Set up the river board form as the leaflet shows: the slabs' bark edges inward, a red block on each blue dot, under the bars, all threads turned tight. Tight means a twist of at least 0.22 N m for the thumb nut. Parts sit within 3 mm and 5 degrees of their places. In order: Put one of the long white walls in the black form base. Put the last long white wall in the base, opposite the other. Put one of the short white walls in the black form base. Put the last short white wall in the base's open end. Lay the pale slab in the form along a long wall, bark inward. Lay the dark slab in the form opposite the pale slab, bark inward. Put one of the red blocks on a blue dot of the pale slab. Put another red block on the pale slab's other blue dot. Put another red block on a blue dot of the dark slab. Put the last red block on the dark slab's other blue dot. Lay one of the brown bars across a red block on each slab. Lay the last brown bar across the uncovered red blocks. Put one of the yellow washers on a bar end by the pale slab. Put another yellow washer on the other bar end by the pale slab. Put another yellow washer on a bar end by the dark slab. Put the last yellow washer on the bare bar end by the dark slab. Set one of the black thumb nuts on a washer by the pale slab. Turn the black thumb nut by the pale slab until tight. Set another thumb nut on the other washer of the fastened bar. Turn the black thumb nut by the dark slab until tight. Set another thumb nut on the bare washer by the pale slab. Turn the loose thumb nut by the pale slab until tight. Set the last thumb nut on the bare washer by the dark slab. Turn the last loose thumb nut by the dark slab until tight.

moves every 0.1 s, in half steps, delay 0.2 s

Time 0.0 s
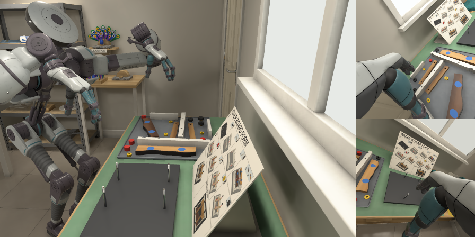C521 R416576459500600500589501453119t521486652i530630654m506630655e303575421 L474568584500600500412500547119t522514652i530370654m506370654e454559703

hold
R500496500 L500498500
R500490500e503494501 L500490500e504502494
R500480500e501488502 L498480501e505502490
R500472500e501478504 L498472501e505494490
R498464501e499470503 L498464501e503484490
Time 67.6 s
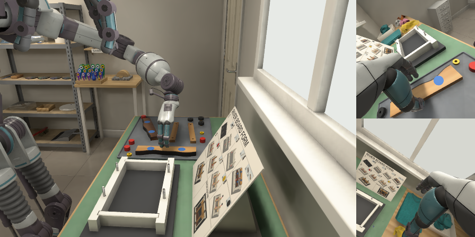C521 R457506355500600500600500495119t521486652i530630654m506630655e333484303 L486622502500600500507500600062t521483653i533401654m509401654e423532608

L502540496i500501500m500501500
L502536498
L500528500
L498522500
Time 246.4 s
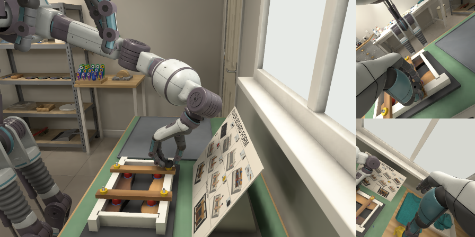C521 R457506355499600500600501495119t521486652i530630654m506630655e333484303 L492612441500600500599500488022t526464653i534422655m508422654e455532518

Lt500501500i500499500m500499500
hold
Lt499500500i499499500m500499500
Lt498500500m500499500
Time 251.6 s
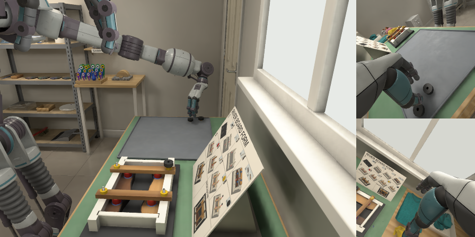C521 R457506355500600500600500495119t521486652i530630654m506630655e333484303 L523622594500600499538501592040t522472653i534412655m509412654e439531588

L484514505502500500500
L469526512504500500500
L469536514502500498500
L483536507500500498500
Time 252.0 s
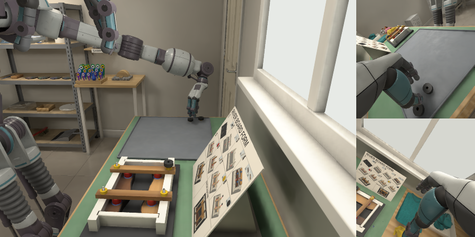C521 R457507355500600500600500495119t521486652i530630654m506630655e333484303 L521624594500600501539499592040t522472653i534412655m509412654e435532594

L492534501
L498526498
L502514498
L500506500
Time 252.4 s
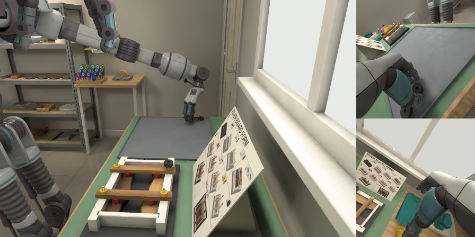C521 R457506355500600500600500495119t521486652i530630654m506630655e333484303 L517632596500600501539499592040t522472653i534412655m509412654e433536593

hold
Lt500498500i500502500m500501500
Lt500494500i500506500m500504500
hold
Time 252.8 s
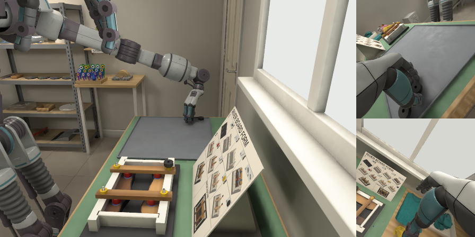C521 R457506355500600500600500495119t521486652i530630654m506630655e333484303 L517632596500600501539499592040t522472653i534412655m509412654e434536592

Lt500495500i500506500m500504500
Lt500496500i500506500m500504500
Lt500501500i500506500m500504500
Li500500499m500504500
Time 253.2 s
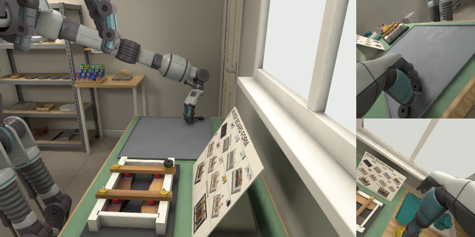C521 R457507355500600500600500495119t521486652i530630654m506630655e333484303 L517632596500600502539498592028t522466653i534418655m509416654e434536592

Lt500496499i499503499m500501500
Lt501487497i499505498m500502499
Lt501484496i499508498m500503498
Lt501486497m500504498
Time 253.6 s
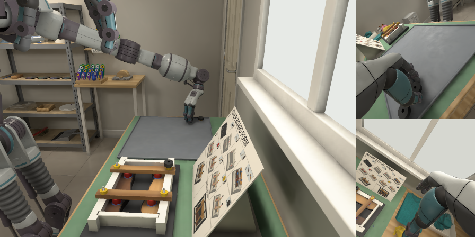C521 R457506355500600500600500495119t521486652i530630654m506630655e333484303 L517632596500600502539498592026t522467653i534420655m509419654e434536592

Lt501488497
hold
hold
L495494486500496500500e484490531
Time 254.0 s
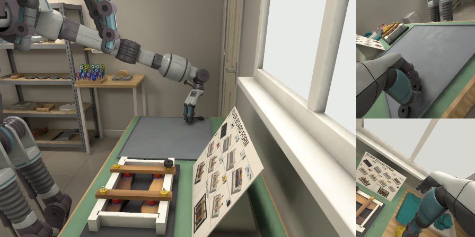C521 R457506355500600500600500495119t521486652i530630654m506630655e333484303 L517632596500600502539498592024t521464653i534421655m509419654e434536592

L486488469500492500500
L475482450500488500500t502487497m500505498
L467480433498484500500t502486496i498509498m499506498
L460474417498480500500t502484496i498510498m499507498
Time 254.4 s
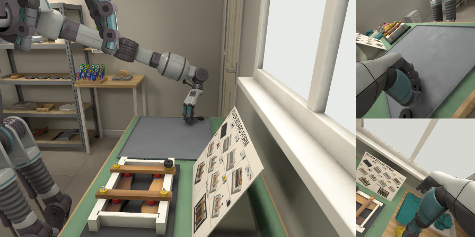C521 R457507355500600501600500495119t521486652i530630654m506630655e333484303 L515631590500600502534498594024t521464653i534421655m509419654e427534602

L455472405498478500500t502483495e437482568
L451472396496478500500i499510497e446480558
L451472396496476500500e453484547
L451474396496476500500e457488537
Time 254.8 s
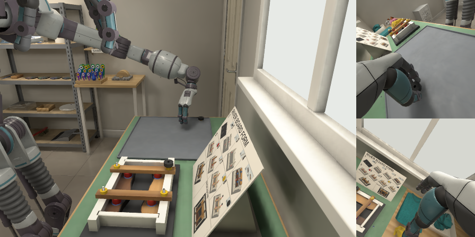C521 R457507355500600501600500495119t521486652i530630654m506630655e333484303 L504625568500600503517497598023t521463653i534421655m508420654e415530616

L451476396496476500500e466488530
L449478396496476500500e472490522
L451478398496476500500e479490519
L453476396496476500500e487490513
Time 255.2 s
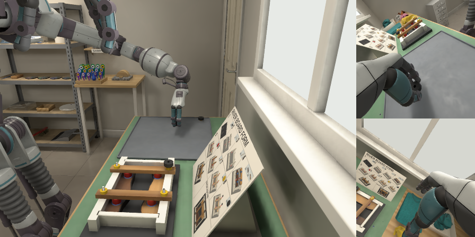C521 R457507355499600500600501495119t521486652i530630654m506630655e333484303 L495621549499600502502498600023t521463653i535421655m508420654e408528623

L451482396498476500500e493494508
L451480396498476500500e498496502
L451480396496478500500e504498498
L451482394496478500500
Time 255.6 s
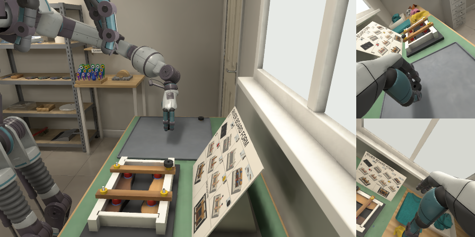C521 R457506355500600500600500495119t521486652i530630654m506630655e333484303 L484616524499600502482498598023t521463653i535421655m508420654e406526624

L451484396498476500500
L453480396498476498500
L449484396498476498500
L449486396498476500500
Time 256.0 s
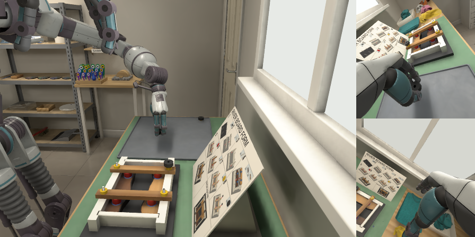C521 R457506355500600500600501495119t521486652i530630654m506630655e333484303 L473612502499600501465499594023t521463653i535421655m508420654e410528621

L451484396498476500500
L451488396500476500500
L453488396500476498500e530558438
L451488396500476498500t503484496i498511497m500507497e531562430
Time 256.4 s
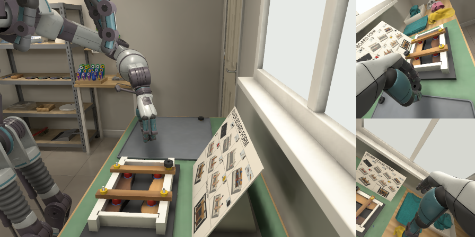C521 R457506355500600500600501495119t521486652i530630654m506630655e333484303 L464610483499600500451499587023t521463653i535421655m508420654e415538612

L451488396498476498500e530566422
L453492400498478500500
L457494407500478500500
L462496419500482500500
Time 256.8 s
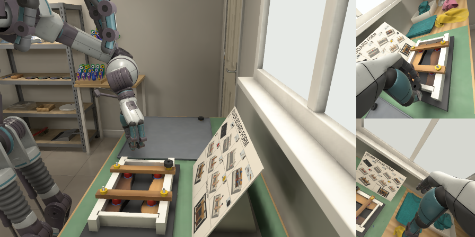C521 R457507355499600500600501495119t521486652i530630654m506630655e333484303 L454607461500600499437500577023t522464653i534421655m508420654e421551596

L467498431500484498500
L475502450502488498500
L482504467502492500500
L491504481500496500500
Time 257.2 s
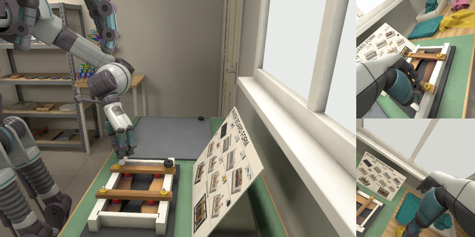C521 R457506355500600500600501495119t521486652i530630654m506630655e333484303 L447607445500600500427500569023t522464653i534421655m508420654e424562580

L495502492t502489498i498508498m500504499
L498502498e504496498
hold
Lt502488497
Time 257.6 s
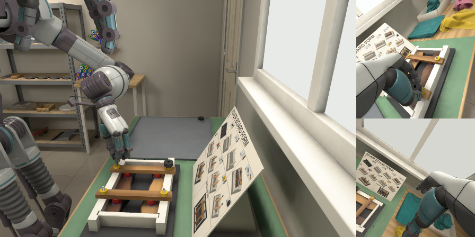C521 R457506355500600500600500495119t521486652i530630654m506630655e333484303 L446607444500600500426500568023t522464653i534421655m508420654e425564577

hold
hold
L496502500
L492506499
L492512499
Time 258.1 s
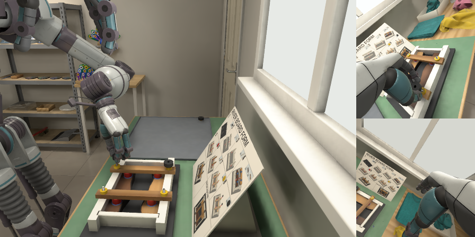C521 R457506355500600500600500495119t521486652i530630654m506630655e333484303 L446607444500600500427500568023t522464653i534421655m508420654e425564577

L498514500
L504512498
L506510498
L502508500
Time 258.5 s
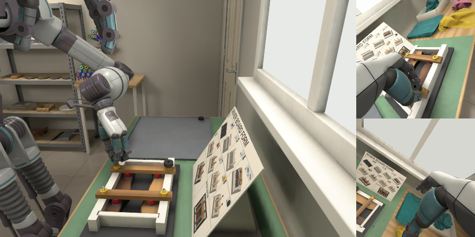C521 R457506355500600500600500495119t521486652i530630654m506630655e333484303 L445610443500600500426500568023t522464653i534421655m508420654e424565577

L500508500
L500506500t500487496
hold
Lt501485496i498509497
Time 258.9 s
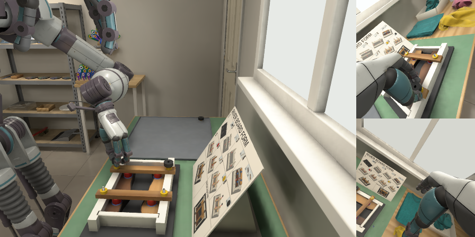C521 R456506355500600500600500495119t521486652i530630654m506630655e333484303 L445611443500600500427500568023t522465653i534421655m508421654e423565577

Lt501483496i498510497m501505498
L500502500500506500500
L500502500500542500500
L500502500502580500500m500505498e548416535
L502502500500592500500
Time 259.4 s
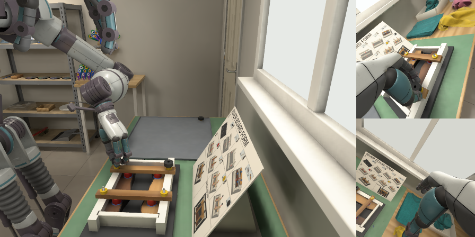C521 R457507355500600500600500495119t521486652i530630654m506630655e333484303 L445612443500600500430500571023t521464653i534422655m509420654e425563579

L502502500500584502500
L502500498500578504500
L502500498500576504500
L500500498498574502500e550430468
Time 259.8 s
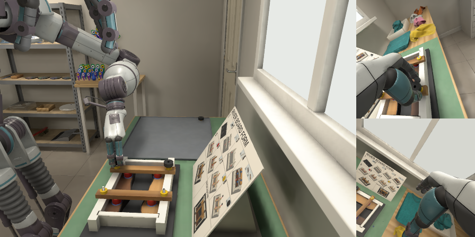C521 R457507355499600500600501495119t521486652i530630654m506630655e333484303 L445612444501600501485499599023t521464653i534422655m509420654e437543582

L500500498498560502500t501490498i499506499m500503499e540448467
Lt500499500i500501500m500501500
L500500496500510502500t500501500i500499500m500499500
hold
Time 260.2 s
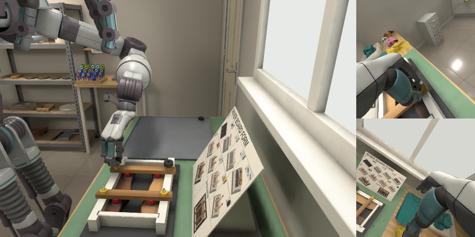C521 R457507355499600500600501495119t521486652i530630654m506630655e333484303 L446612444501600499531500595024t522465653i534421655m509420654e444533577

Lt499500500i500499500m500498500
Li500498500m500498500
Lt499503499i500495500m500495500
Lt500506499i500491499m500493500
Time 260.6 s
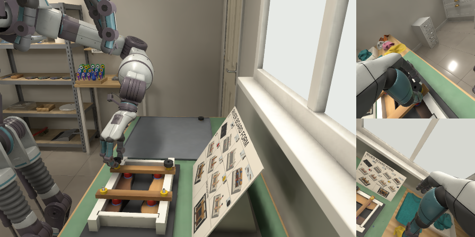C521 R457506355500600500600500495119t521486652i530630654m506630655e333484303 L445612443500600499532500595028t522468654i534420655m509419654e444533576

L500500500t500506499i500493500
Lt500503500m500498501
hold
Lt500499500
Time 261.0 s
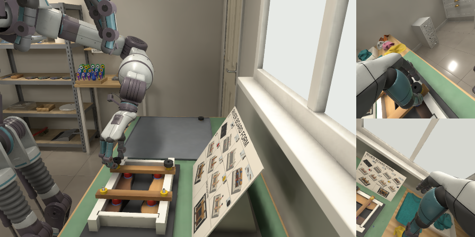C521 R457506355500600500600500495119t521486652i530630654m506630655e333484303 L445612443500600499532500595042t521474653i534411655m509412654e444533576

L507500488500494500500
L523496464500484500500t500499500
L522494441500476500500
L503496428500474500500m500499500
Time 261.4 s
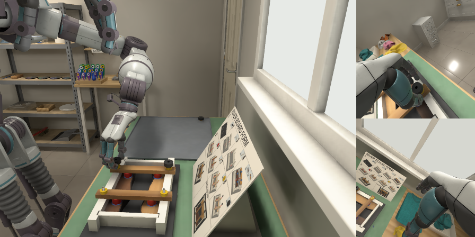C521 R457506355500600500600500495119t521486652i530630654m506630655e333484303 L448611440500600500527500596043t522475653i534411655m509412655e445534574

L475500436500474500500t501495500
L452500467500474500500t504494500e497522484
L449500508500472498500t505495500e482522523
L468498550498472498500t502499500
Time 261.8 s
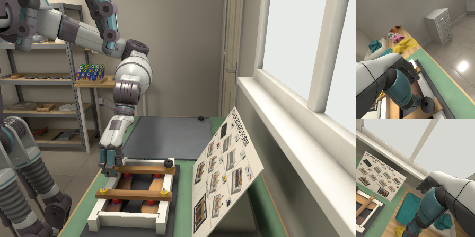C521 R457507354499600501600501495119t521486652i530630654m506630655e333484303 L443611429499600501507499600040t521472653i534411655m509411655e447537566

L493498568498474500500t500501500
L526502564500474500500
L551504540500474500500t496506501
L564502505500474500500t495505501
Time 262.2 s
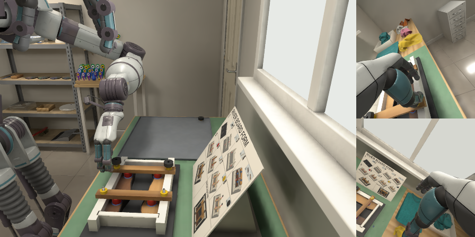C521 R456506355500600500600500495119t521486652i530630654m506630655e333484303 L442611440500600500489500599038t525469653i534411655m509411655e440541579

L558502468500474500500t495502500
L536502438500474500500t497499499
L505502432502474498500t499496499e509536434
L474500448500474498500t502494499e498540450
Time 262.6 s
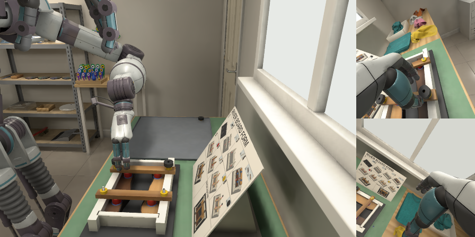C521 R457506355499600500600501495119t521486652i530630654m506630655e333484303 L453611436499600500470500595047t517478654i534411655m509411655e439545575

L453500483500474498500t505495500
L446502528500474498500t504498500
L462500557500474498500t504502501
L491502572500474498500t502506501
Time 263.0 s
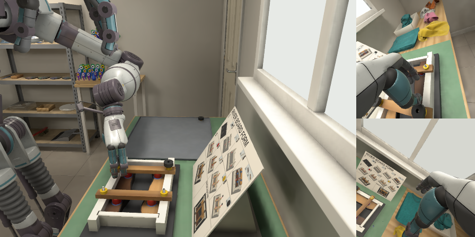C521 R457507354500600501600500495119t521486652i530630654m506630655e333484303 L445611433500600500450500587034t523466652i534411655m509411655e437553570

L526504560500474500500t498508501
L554504534502474500500t495506501
L564502499502474500500t495502500e507502482
L559502462502474500500e520510449
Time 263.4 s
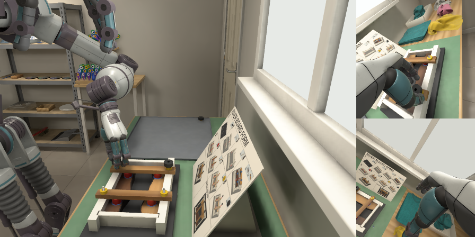C521 R456506356500600500600500495119t521486652i530630654m506630655e333484303 L449611443500600500436500577043t523475654i534411655m509411655e430556579

L538500443500474500500t499497500e519524429
L500502444500474500500t502494500
L462502465502474498500t504495500
L438500498502474498500t506498500
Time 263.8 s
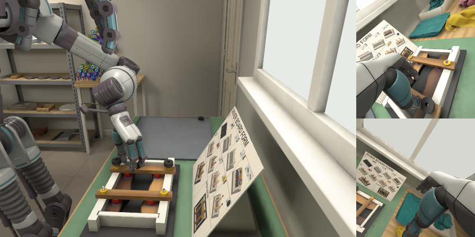C521 R457507355499600500600501495119t521486652i530630654m506630655e333484303 L456612434499600500421499562039t517471653i534411655m509411655e433560568

L438500532500474498500t505502500
L458504557500474498500t502507501e468520530
L493504566502474500500t498509501
L530502554502474500500t495507501
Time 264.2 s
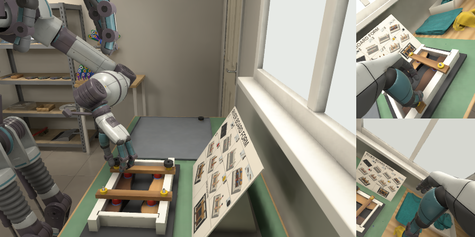C521 R456507355500600501600500495119t521486652i530630654m506630655e333484303 L446611438500600499412501547036t527468653i534411655m509411655e427567568

L556502530502474500500t495503500
L569504495502474500500t496500500e514500469
L557502466502474500500t498496499
L526500450502474500500t501495499
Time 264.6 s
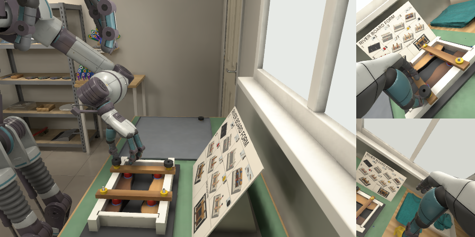C521 R457506356500600500600500495119t521486652i530630654m506630655e333484303 L458612445500600500404500527047t517478654i534411655m509411655e426567569

L483500451502474500500t504494500
L446502470502474498500t506498501
L428502499500474498500t506502501e474536466
L430504531500474500500t503508501e470530496
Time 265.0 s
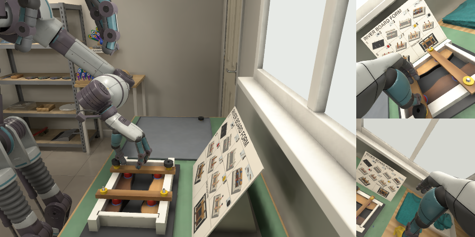C521 R457507355499600500600501495119t521486652i530630654m506630655e333484303 L456611437500600500401500510033t521465652i534411655m509411655e426573555

L449504542502480500500t497510501
L476502528502490500500t495507501
Lt497502500
Lt498499500
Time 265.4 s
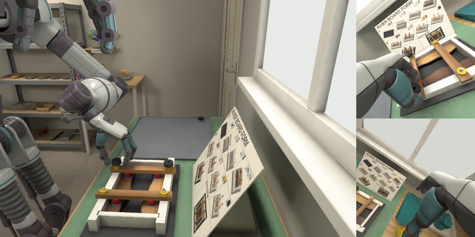C521 R456506355500600500600500495119t521486652i530630654m506630655e333484303 L445612443500600499400500496042t523474653i534411655m509411655e421578556

hold
hold
L518500523502498500500
L541500545500496500500
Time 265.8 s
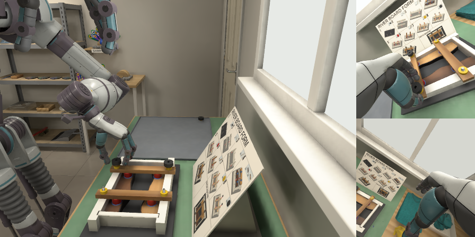C521 R457507355500600500600500495119t521486652i530630654m506630655e333484303 L446612443500600500400500496041t521473653i534411655m509411655e421578556

L564500533500496500500e510480531
L574500499500496500500t501497500e522480498
L557500460500496500500t502494500e523492458
L519502437500494500500e515508435
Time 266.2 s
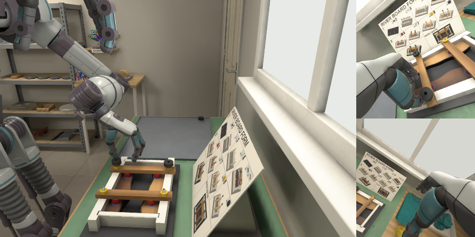C521 R456506356500600500600500495119t521486652i530630654m506630655e333484303 L459612448500600501400500493043t519474653i534411655m509411655e423574561

L470502442500494500500t503498500e500520438
L434500463500494498500e487524457
L428498503500496498500t500504500e478522492
L441500536500496500500t498506500e476514526
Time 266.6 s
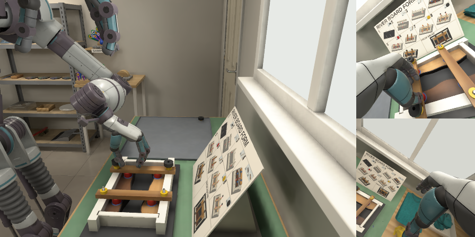C521 R457507354499600501600501495119t521486652i530630654m506630655e333484303 L452612438500600501401500489037t524468653i534411655m509411655e424577549

L484502559500496500500t498504500e484502551
L524500562500496500500t497502500e494488558
L557502538500494502500t498499500e505484536
L574500505t499497500e518482503
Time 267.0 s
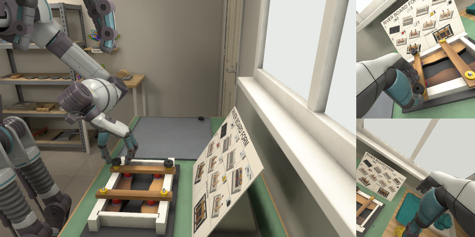C521 R456506355500600500600500495119t521486652i530630654m506630655e333484303 L450612449500600500401500486044t520476654i534411655m509411655e420578558

L557500466500496500500t502496500e523492464
L524500440500494500500t504495500e517504435
L474500440500494500500t504498500e501516434
L437500457500496498500e487522451
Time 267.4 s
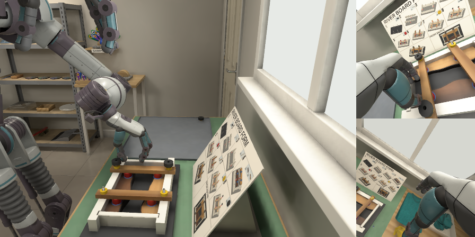C521 R457507355499600500600501495119t521486652i530630654m506630655e333484303 L460612444499600500402499483038t519470653i534411655m509411655e424576553

L428502495500496498500t501503500e479522486
L440502532500496500500t498506501e476518520
L478500557500496500500t498504500e483504547
L516502563500494500500t496502500e492492558
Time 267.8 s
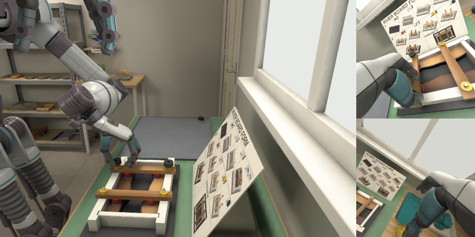C521 R456506355500600501600500495119t521486652i530630654m506630655e333484303 L447612443500600500402500479040t523472653i534411655m509411655e420580549

L555500542t498500500e507482539
L573500513502496502500e517480509
L562500472502494502500t502495500e520490467
L530500442500494500500t504494500e517500437
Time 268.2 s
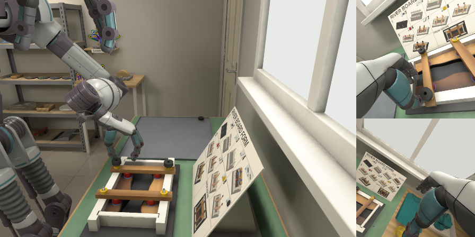C521 R456506356500600500600500495119t521486652i530630654m506630655e333484303 L456612451500600500403500476045t518476654i534411655m509411655e421578557

L480502436t504497500e503514434
L443500452500496498500t504501500e490522447
L433500483500494498500t502505500e494512477
L439500510t499507501e537464511
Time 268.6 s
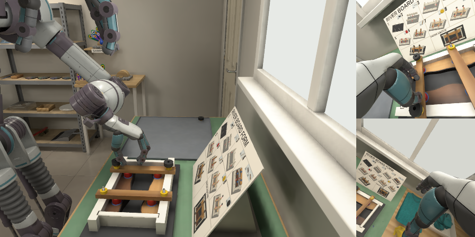C521 R457507355499600500600501495119t521486652i530630654m506630655e333484303 L455612440500600500404500473034t524466653i534411655m509411655e422579545

L458498523500498500500t498504500e567430523
L483498517t498502500e549446516
L496502504t498500500e518480503
hold
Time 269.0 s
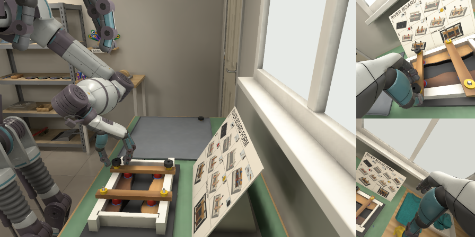C521 R456506355500600500600500495119t521486652i530630654m506630655e333484303 L445612443501600500404501470041t522473653i534411655m509411655e430571548

hold
L498500500
L500500504
L510500527
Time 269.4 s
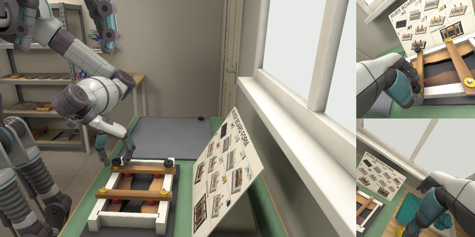C521 R456506355500600500600500495119t521486652i530630654m506630655e333484303 L445612442500600501404500471041t521472653i534411655m509411655e431570548

L522498554
L548498552e504478556
L570498527e516472531
L567500485e521480487
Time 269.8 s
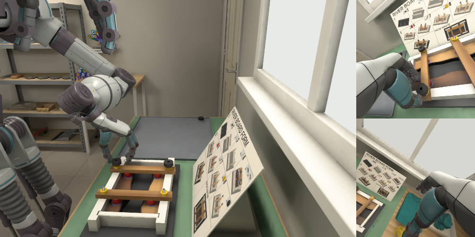C521 R457506355500600500600500495119t521486652i530630654m506630655e333484303 L450612450500600501404500471043t520475654i534411655m509411655e430568556

L540500445t503496500e518496449
L493500433t502499500e507510434
L450500442e496520442
L427502479500498498500t501504501e486524471
